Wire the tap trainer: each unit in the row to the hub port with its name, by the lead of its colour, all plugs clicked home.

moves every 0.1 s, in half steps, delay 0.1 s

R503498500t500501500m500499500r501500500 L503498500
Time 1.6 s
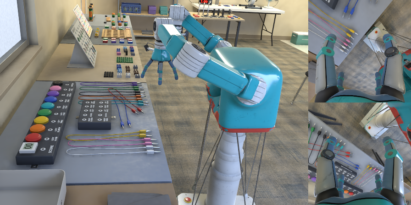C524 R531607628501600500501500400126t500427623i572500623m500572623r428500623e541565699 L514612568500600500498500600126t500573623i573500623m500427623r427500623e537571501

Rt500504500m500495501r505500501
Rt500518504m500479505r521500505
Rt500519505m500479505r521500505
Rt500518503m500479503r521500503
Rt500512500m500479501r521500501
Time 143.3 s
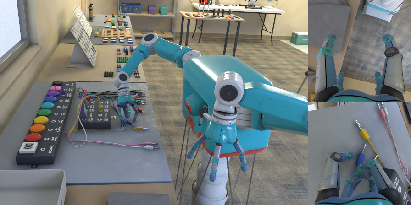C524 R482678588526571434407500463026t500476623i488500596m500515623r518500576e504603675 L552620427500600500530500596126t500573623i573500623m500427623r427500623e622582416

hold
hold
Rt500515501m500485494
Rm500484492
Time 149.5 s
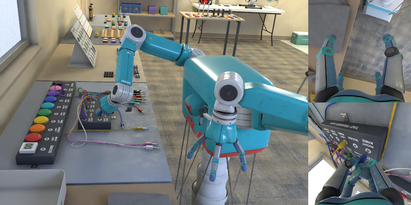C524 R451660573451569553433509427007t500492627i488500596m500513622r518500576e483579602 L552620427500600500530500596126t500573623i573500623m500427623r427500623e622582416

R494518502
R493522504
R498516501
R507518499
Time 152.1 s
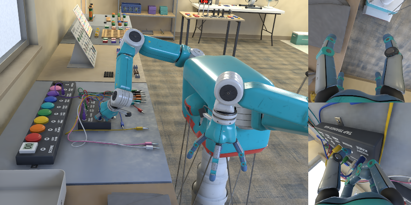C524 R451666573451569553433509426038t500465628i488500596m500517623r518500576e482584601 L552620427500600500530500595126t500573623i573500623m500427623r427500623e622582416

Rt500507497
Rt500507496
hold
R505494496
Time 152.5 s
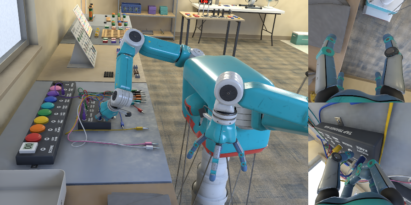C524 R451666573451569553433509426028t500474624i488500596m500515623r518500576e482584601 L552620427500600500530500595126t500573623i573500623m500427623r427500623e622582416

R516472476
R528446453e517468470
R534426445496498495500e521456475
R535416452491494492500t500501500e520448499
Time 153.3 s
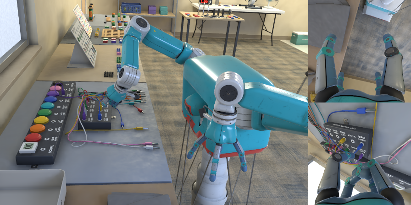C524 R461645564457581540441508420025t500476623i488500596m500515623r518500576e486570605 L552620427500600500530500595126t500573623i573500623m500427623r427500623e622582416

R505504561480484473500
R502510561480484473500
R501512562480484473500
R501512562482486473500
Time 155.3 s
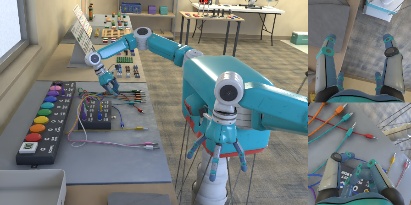C524 R463659626560580498496500400025t500476623i488500596m500515623r518500576e492592660 L552620427500600500530500596126t500573623i573500623m500427623r427500623e622582416

R514540559499490477500e489536493
R518546545500494487500
R514532525
R506512510
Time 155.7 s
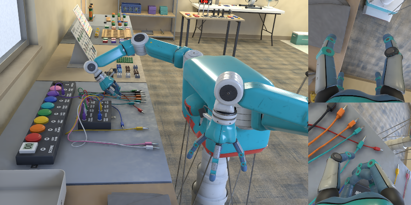C524 R465668638571571502503500400025t500476623i488500596m500515623r518500576e490600659 L552620427500600500530500596126t500573623i573500623m500427623r427500623e622582416

R503502503
hold
R501498502
hold
hold
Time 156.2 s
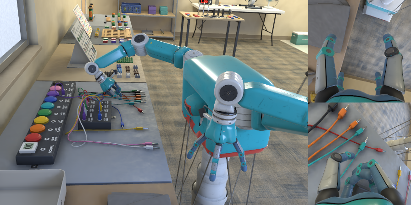C524 R466669638570571502503500400025t500476623i488500596m500515623r518500576e491601659 L552620427500600500530500596126t500573623i573500623m500427623r427500623e622582416

R527504501
R552512500
R565516502
R558514500502498499500
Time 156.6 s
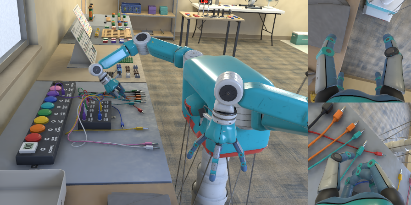C524 R473671639570571502503500400025t500476623i488500596m500515623r518500576e493600663 L552620427500600500530500595126t500573623i573500623m500427623r427500623e622582416

R537514500
R513516500499500498500
R501516502
R500512500
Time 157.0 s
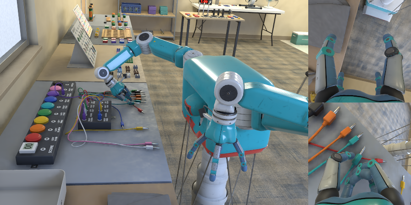C524 R479675639571570502503500400025t500476623i488500596m500515623r518500576e497600667 L552620427500600500530500595126t500573623i573500623m500427623r427500623e622582416

R500510500
R500508500
hold
hold
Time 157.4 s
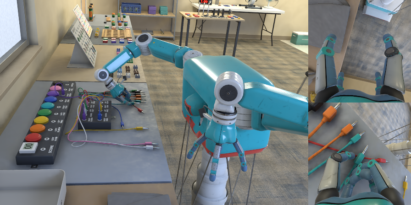C524 R479677639571570502504500400025t500476623i488500596m500515623r518500576e496601667 L552620427500600500530500595126t500573623i573500623m500427623r427500623e622582416

hold
Rt500515500m500485493
Rm500484492
Rt500517498m500485492
Rt500521493m500485491
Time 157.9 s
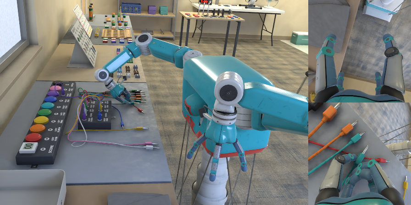C524 R479677639571570502504500400009t500484624i488500596m500507620r518500576e496602667 L552620427500600500530500596126t500573623i573500623m500427623r427500623e622582416

Rt500526487m500484489
Rt500529483
Rt500529483
hold
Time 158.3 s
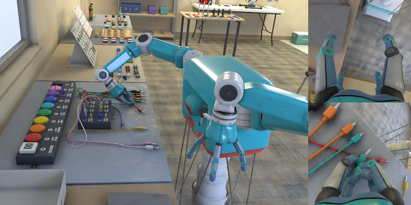C524 R479677639571570502504500400007t500489626i488500596m500510621r518500576e496601667 L552620427500600500530500596126t500573623i573500623m500427623r427500623e622582416

Rt500524486m500480488
hold
hold
hold
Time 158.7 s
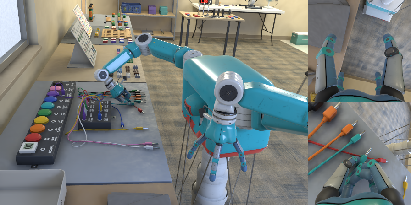C524 R479677639571570502504500400007t500492626i488500596m500513622r518500576e496601667 L552620427500600500530500596126t500573623i573500623m500427623r427500623e622582416

hold
R502466499500500503500e505478503
R497434497501498507500
R492424491500492518500
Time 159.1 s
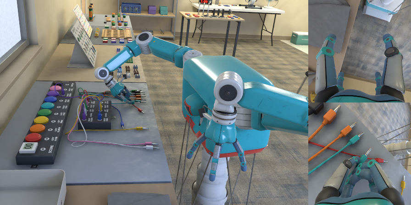C524 R479673639570571502504500400007t500493626i488500596m500514623r518500576e496600667 L552620427500600500530500596126t500573623i573500623m500427623r427500623e622582416

R488436486499486527500
R486448486499484533500
R484458485497486534500
R482464481497486534500
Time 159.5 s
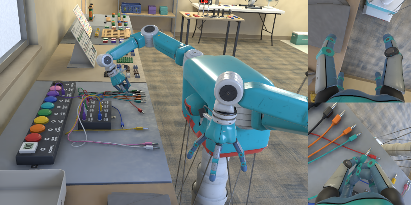C524 R476661636554584508513500401007t500493626i488500596m500514623r518500576e502591671 L552620427500600500530500596126t500573623i573500623m500427623r427500623e622582416

R479468481497484534500
R478472480497484534500
R479474478494486534500
R479474478494486534500
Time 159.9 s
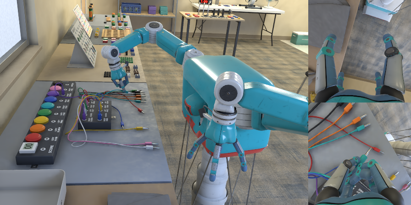C524 R471655632530595510524502403007t500493626i488500596m500514623r518500576e506586673 L552620427500600500530500595126t500573623i573500623m500427623r427500623e622582416

R478474480494484534500
R478476480494484534500e521484509
R476476481492486533500
R476474481492486533500
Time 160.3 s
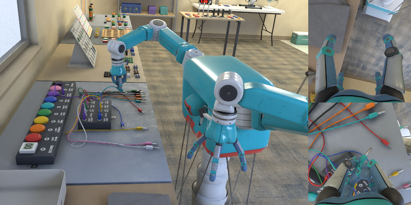C524 R465651627505600507534505406007t500493626i488500596m500514623r518500576e510583676 L552620427500600500530500595126t500573623i573500623m500427623r427500623e622582416

R476476481492486533500
R478478480492484533500
R478478480492486533500
R476476481489486533500
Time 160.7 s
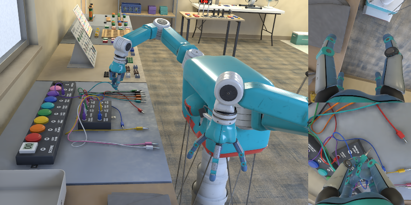C524 R459646622480598499543507410007t500493626i488500596m500514623r518500576e515582678 L552620427500600500530500596126t500573623i573500623m500427623r427500623e622582416

R476476481489486533500
R477478483489486533500
R476478481489486533500
R476480481486486533500
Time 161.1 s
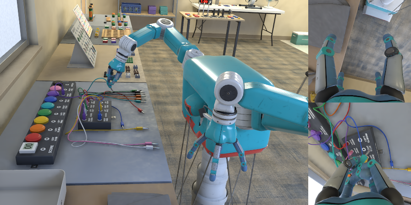C524 R454641618458590487550511414007t500493626i488500596m500514623r518500576e519583681 L552620427500600500530500595126t500573623i573500623m500427623r427500623e622582416

R475486479486486533500
R470504481486488533500
R472524479486488530500
R480552486488490520500
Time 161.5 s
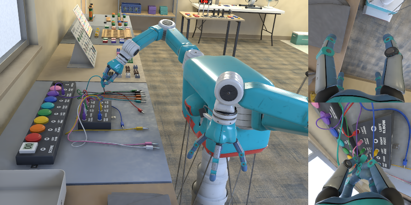C524 R447641613440575473555514418007t500493626i488500596m500514623r518500576e523584683 L552620427500600500530500595126t500573623i573500623m500427623r427500623e622582416

R493568495493494511500
R502554506
R508530509
R508512509
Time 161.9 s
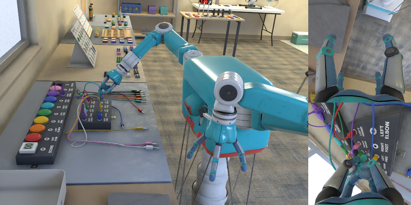C524 R446652612436570467557514419007t500493626i488500596m500514623r518500576e520588683 L552620427500600500530500596126t500573623i573500623m500427623r427500623e622582416

R504504507
R501502504
hold
hold
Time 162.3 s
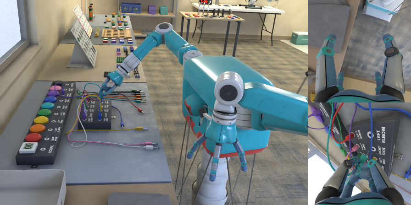C524 R447654613436570467557514419007t500493626i488500596m500514623r518500576e521589684 L552620427500600500530500596126t500573623i573500623m500427623r427500623e622582416

hold
R502506496488500505500
R505514493477500507500
R504516492481500506500
R498512491
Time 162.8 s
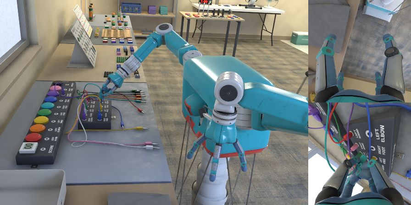C524 R447656612435566462557509418007t500493626i488500596m500514623r518500576e522590685 L552620427500600500530500596126t500573623i573500623m500427623r427500623e622582416

R495508491
R498508494
R502508499
R501510502
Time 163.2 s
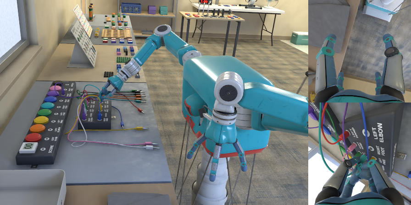C524 R446658610434564460557507418007t500493626i488500596m500514623r518500576e520592684 L552620427500600500530500596126t500573623i573500623m500427623r427500623e622582416

R500508503
R500506503
R501502502
hold
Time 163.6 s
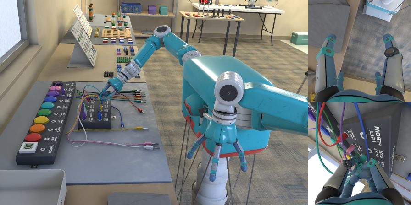C524 R446660611434563460557507418007t500493626i488500596m500514623r518500576e520593684 L552620427500600500530500595126t500573623i573500623m500427623r427500623e622582416

hold
R503504503
R504510502
R500512497
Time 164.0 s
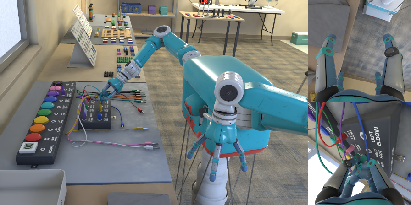C524 R447661611434563460557507418007t500493626i488500596m500514623r518500576e520593684 L552620427500600500530500596126t500573623i573500623m500427623r427500623e622582416

R496514493
R496514493
R500514497e489500493
R503518503e495502497
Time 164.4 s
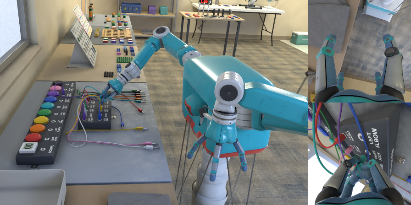C524 R446662610434563460556507418007t500493626i488500596m500513622r518500576e518594684 L552620427500600500530500596126t500573623i573500623m500427623r427500623e622582416

R505522506
R506524508
R501524504
R500524500
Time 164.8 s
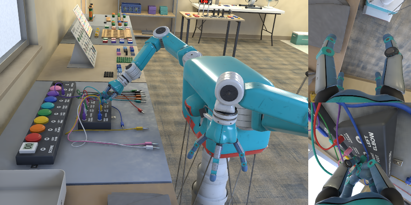C524 R447664611433563459557507418007t500493626i488500596m500514622r518500576e519594684 L552620427500600500530500596126t500573623i573500623m500427623r427500623e622582416

R499524496
R500526497
R503528500
hold
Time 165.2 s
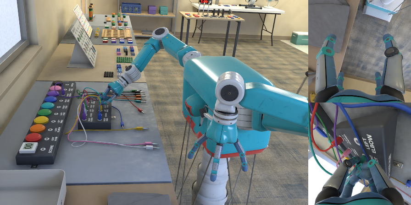C524 R446666610433562460557508418007t500492626i488500596m500513622r518500576e517596683 L553620427500600500530500595126t500573623i573500623m500427623r427500623e622582416

hold
R503514500
R503506500
R503506500
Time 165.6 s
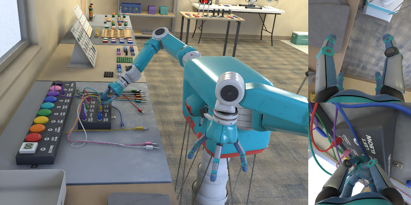C524 R447666610433562460557508418007t500492626i488500596m500513621r518500576e518596684 L552620427500600500530500595126t500573623i573500623m500427623r427500623e622582416

hold
hold
Rt500481505m500506500
Rt500482502m500508499
Rm500510500
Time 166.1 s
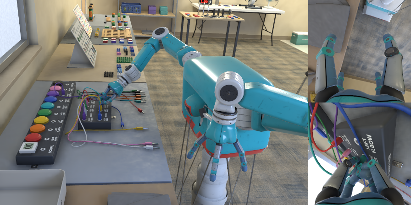C524 R447665610434563460557507418009t500491627i488500596m500513621r518500576e518595684 L552620427500600500530500596126t500573623i573500623m500427623r427500623e622582416

Rt500483500m500506502
Rt500486499m500499502
Rt500493498m500495501
Rt500500498
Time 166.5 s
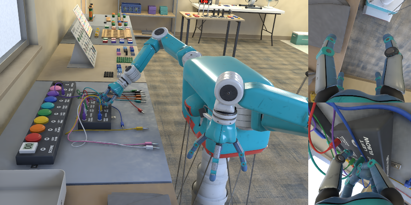C524 R447667610434564460557507418040t500467629i488500596m500521623r518500576e517596683 L552620427500600500530500596126t500573623i573500623m500427623r427500623e622582416

Rt500506498m500496500
Rt500507497
Rt500507497
R500498500t500507496
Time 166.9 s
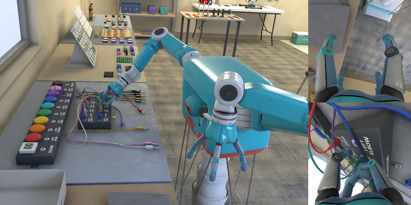C524 R447667610434564460557507418032t500470626i488500596m500516623r518500576e517596683 L552620427500600500530500595126t500573623i573500623m500427623r427500623e622582416

Rt500503498
R500496500499500498500
R503486495497500490500
R506474492496500483500
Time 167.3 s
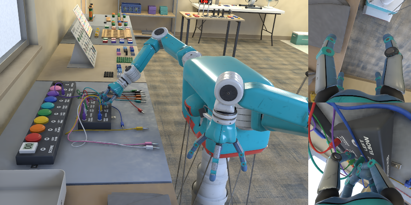C524 R447667610434564460557506418026t500476623i488500596m500515623r518500576e517595683 L552620427500600500530500595126t500573623i573500623m500427623r427500623e622582416

R503472497497500487500
R500478503
R498488504
hold
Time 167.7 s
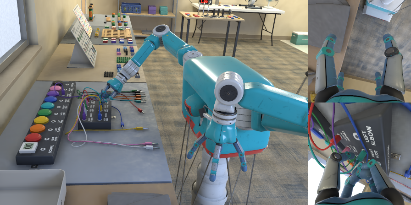C524 R447662610440568458557500418026t500476623i488500596m500515623r518500576e518591683 L552620427500600500530500596126t500573623i573500623m500427623r427500623e622582416

hold
hold
Rt500514501m500490499
Rt500515501
Rt500517499m500490498
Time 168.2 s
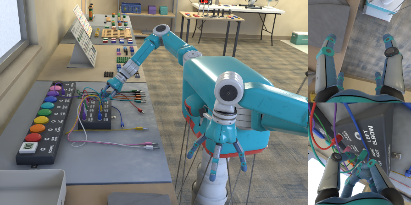C524 R447662610440568458557500418022t500478623i488500596m500514623r518500576e518591683 L552620427500600500530500596126t500573623i573500623m500427623r427500623e622582416

Rt500511497
Rt500510496m500496498
Rt500515490m500492496
Rt500517488m500489494
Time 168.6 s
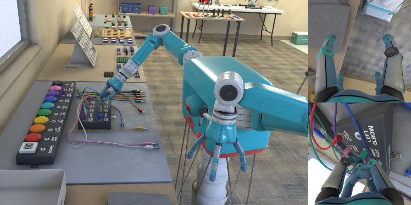C524 R447662610440568458557500418002t500492624i488500596m500508623r518500576e518591683 L552620427500600500530500596126t500573623i573500623m500427623r427500623e622582416

Rt500518488m500485492
Rm500483490
Rt500518489m500482489
Rt500516490
hold
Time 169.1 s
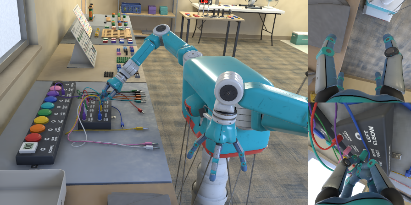C524 R447662610440568459557500418002t500493624i488500596m500509624r518500576e518591683 L552620427500600500530500596126t500573623i573500623m500427623r427500623e622582416

R502502499
R502512499
R500526500
R500540500
R500548500t500505496m500493496
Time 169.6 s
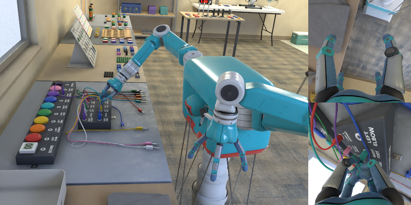C524 R447662610438567458557501418002t500493623i488500596m500509624r518500576e518592683 L553620427500600500530500596126t500573623i573500623m500427623r427500623e622582416

R500550500m500488493
R498546501t500505496m500484491
R500532503t500509493
R500520503t500514491
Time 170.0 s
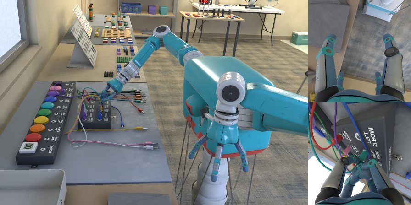C524 R447663610438566457558502418003t500491622i488500596m500508622r518500576e518593683 L553620426500600500530500595126t500573623i573500623m500427623r427500623e622582416

R498516504t500519487
hold
hold
R500518503
